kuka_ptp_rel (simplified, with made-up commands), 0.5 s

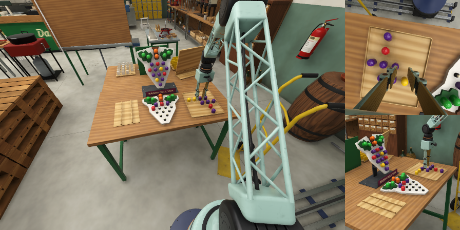R joints 17 52 83 1 45 -18, 897 -257 910, 0 1 -100, 0 100 1, 40. Torso joints 158. Camera 59 191 1591, 69 -17 -70, -23 -97 0

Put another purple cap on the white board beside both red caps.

PTP_REL {A1 1.58, A2 1.50, A3 -1.19, A4 -0.01, A5 -0.31, A6 -1.58}
